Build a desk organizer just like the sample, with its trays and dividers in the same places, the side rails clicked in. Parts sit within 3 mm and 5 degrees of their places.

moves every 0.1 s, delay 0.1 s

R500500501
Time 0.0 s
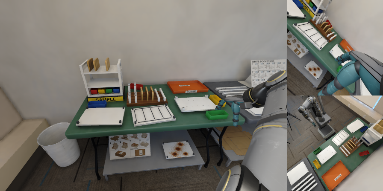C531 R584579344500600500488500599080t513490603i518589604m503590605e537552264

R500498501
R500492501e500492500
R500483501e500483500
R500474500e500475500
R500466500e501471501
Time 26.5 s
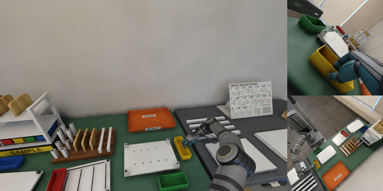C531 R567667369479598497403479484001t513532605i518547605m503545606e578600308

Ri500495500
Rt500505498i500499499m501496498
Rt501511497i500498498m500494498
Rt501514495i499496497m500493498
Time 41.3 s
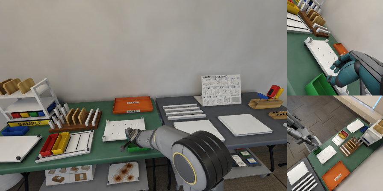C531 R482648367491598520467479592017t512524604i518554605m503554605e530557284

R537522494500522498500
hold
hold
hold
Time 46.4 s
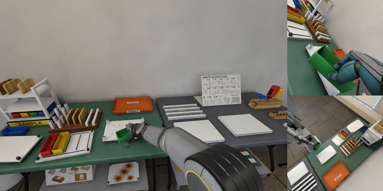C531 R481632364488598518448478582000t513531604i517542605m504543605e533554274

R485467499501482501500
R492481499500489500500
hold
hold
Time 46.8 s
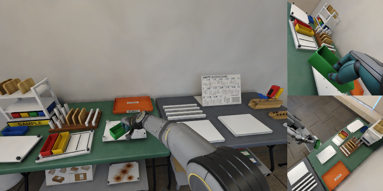C531 R476622363484597516433477571000t513531604i517542605m504543605e533553273

R500499501
R500500501500500501500
hold
hold
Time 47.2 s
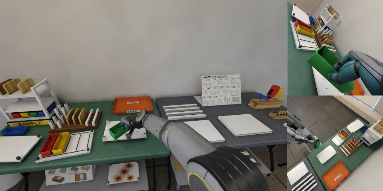C531 R476622363484597516432477570000t513531604i517542605m504543605e533553273

hold
R501499500
hold
Rt502511496i500493497m500498499 B505506500
B513516499
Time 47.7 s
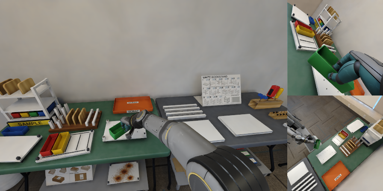C531 R476622363483597516432477570000t513531604i517542605m504543605e533553273

B523529499
B530539499
B536546498
B540550498
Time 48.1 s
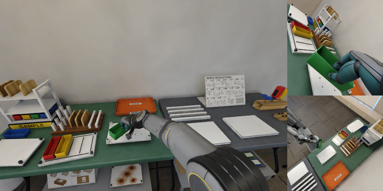C531 R472623365483597516432477569000t513531604i519542605m504544605e529555275

R500500501 B541552498
B539550498
B535544498
B528534499
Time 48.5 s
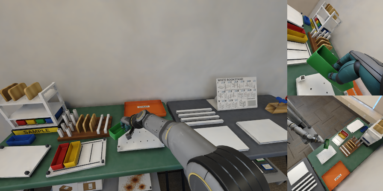C531 R474622364483597516432477570000t513532604i519542605m504544605e532554274

Ri499494498m500496498 B519523499
B509511499
hold
hold
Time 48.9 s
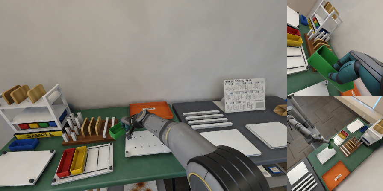C532 R475624363483597516432477570000t513532604i519543606m503544605e534555272

hold
hold
hold
hold
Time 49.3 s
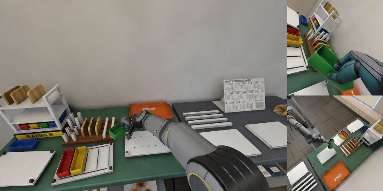C532 R475624362483597516432477570000t513531604i519542606m503543605e533555273

R488503497500492500500
R473508493500484500500
R457514488500475499500
R448519486500469499500
R443524484500466499500
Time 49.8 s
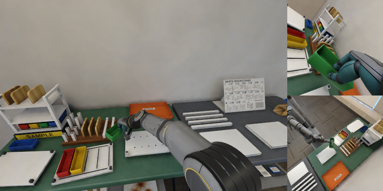C532 R470625361482597514424477561000t513531604i519542606m503543605e532556276

R442528483500464500500
R443531484500463500500
R444534485499463501500
R447538486499463501500
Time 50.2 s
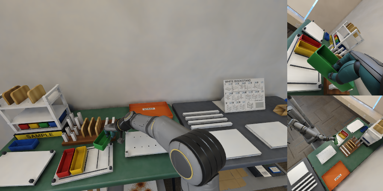C532 R453633356480598507407479531000t513531604i519542606m503543605e528561288

R450540487499464501500
R457538489499467501500
R465533492500473501500
R478523494500481501500
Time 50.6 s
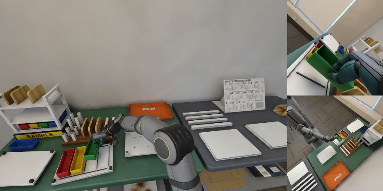C532 R437644351479598498402479496000t513531604i519542606m503543605e520572303

hold
hold
hold
R500499500t503511496i498493497
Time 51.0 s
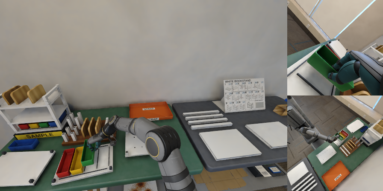C532 R432650350479598494405478480000t513531604i519542606m503543605e516580309

hold
hold
R501504500500502500500
R501511500501504499500
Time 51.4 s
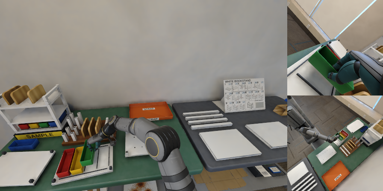C532 R431650350479598494405478479000t513532604i517543606m503543605e516580309

R501520500
R501527500
R501530500
R501530500500501500500
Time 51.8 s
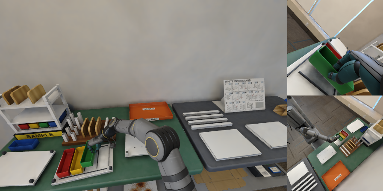C532 R431655350479598495404479482000t513532604i517543606m503543605e515581310

R501524500
R501518500
hold
R501505500t502510497
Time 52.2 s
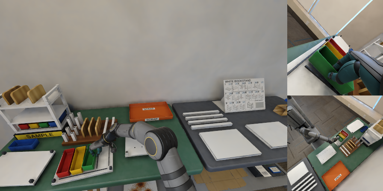C532 R431663350480598496404479483000t513532604i517543606m503543605e515584312

hold
hold
hold
R501500501500499500500
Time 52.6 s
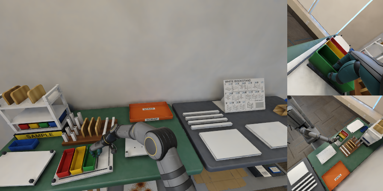C532 R431664350479598496404479483000t513531604i517542605m503543605e515585313

hold
R502500501500498500500
R502500501500498500500
R502500501500497500500
R502500500500497500500t501511496
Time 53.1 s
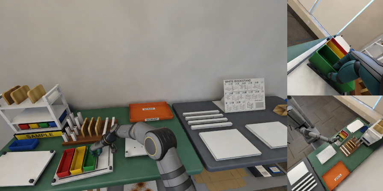C532 R432664350480598495404479482000t513531604i517542605m503543605e515585313

R502500500500497500500
hold
R502500500500498500500
hold
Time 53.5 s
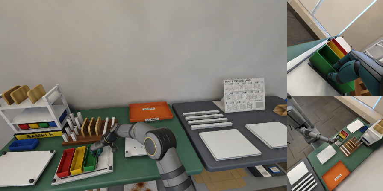C532 R432664350480598495404479479000t513532604i517543605m503543605e515586313

hold
hold
hold
R500500500500499500500
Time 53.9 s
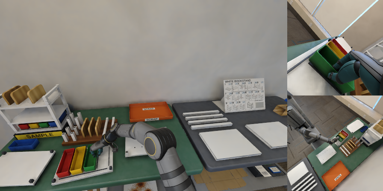C532 R432665350480598495405479478000t513532604i517543605m503543605e515586313

R500500500500498500500
hold
R501500500500498500500
R501500500500498500500
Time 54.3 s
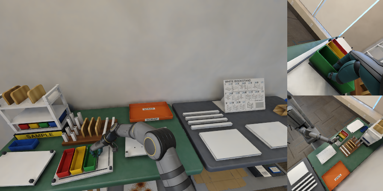C532 R432665350480598494405479477000t513532604i517543606m503543605e514586313

hold
hold
R501500500
hold
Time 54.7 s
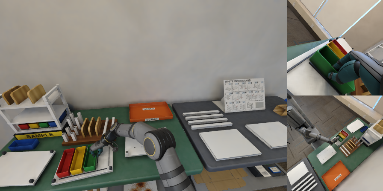C532 R432665350480598494405479475000t513532604i517543606m503543605e514587314

hold
Rt500505499i500496499m500499500
Rt500499500i500499500m500499500
Ri500501500m500501500
Rt500498500i500501500m500502500
Rt500498500i500505501m500503500
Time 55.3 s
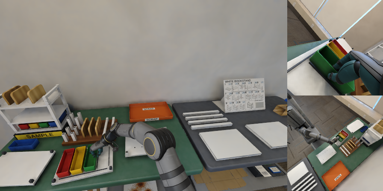C532 R432665350480598494405479475001t513530604i517544606m503543605e514587314

Rt500498500i500505500m500503500
Rt500492500i500514499m500509500
Rt500494500i500515499
Rt500497500
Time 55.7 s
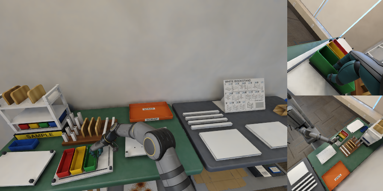C532 R432665350480598494405480475007t512527604i517547607m503548605e514587314

Ri501503499m500503500
R501494500i501498500
R500485501
R496474502
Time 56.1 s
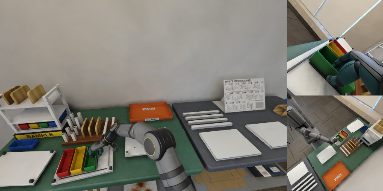C532 R432665350480598494405479475019t513524604i518556605m503554605e514587313

R489464505
R482461506
R476462506
R478471505
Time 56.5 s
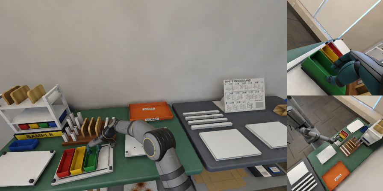C532 R430656351480598494405479475018t513524604i518555605m503554605e513585312

R485481503
hold
hold
hold
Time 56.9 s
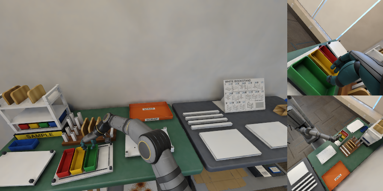C532 R424649352481598494405480475018t513524604i518555605m503554605e510586311

R500499500
hold
B501502500
B503509500
B506520500
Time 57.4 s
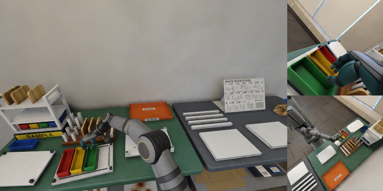C532 R424649352480598494405479475018t513524604i518555605m503554605e510586311

B510531500
B513541500
B516550500
B518558500
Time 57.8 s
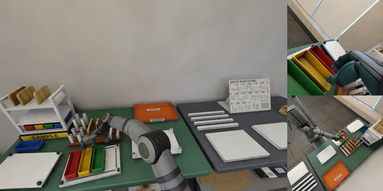C531 R419645352480598494405479475018t513524604i518555605m503554605e507582310

B520564500
B521568499
B522570499
B522571500
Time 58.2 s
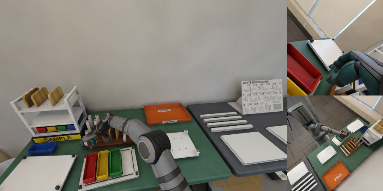C531 R420644352480598494405479475018t513524604i518555605m503554605e509581310

B522569500
B521566500
B519562500
B517556500
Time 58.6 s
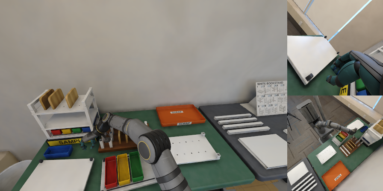C531 R421646357480598494405479475018t513524604i518555605m503554605e510583315

B514547500
B512537500
B509527500
B505517500
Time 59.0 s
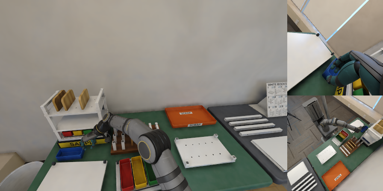C531 R421648353480598494405480477018t513524604i518555605m503554605e508585310

hold
hold
hold
hold
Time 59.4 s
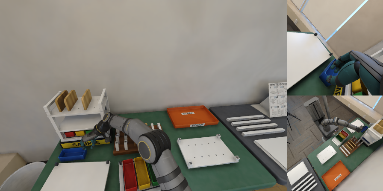C531 R422647354480598494405479476018t513524604i518555605m503554605e507584311

hold
hold
hold
R487506506500504501500
R473513511500508502500
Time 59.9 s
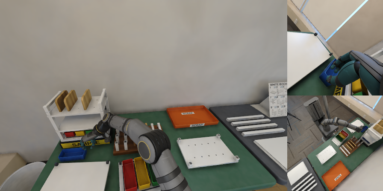C531 R422647353480598494405479476018t513524604i518555605m503554605e507584311

R462521515500511503500
R462523516500511504500
R472518512
hold
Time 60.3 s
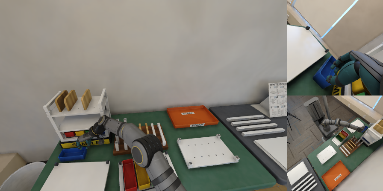C531 R412652358477597496404477486018t513524604i518555605m503554605e502591312

R493504503501503501500
R498501501
R500500501
hold
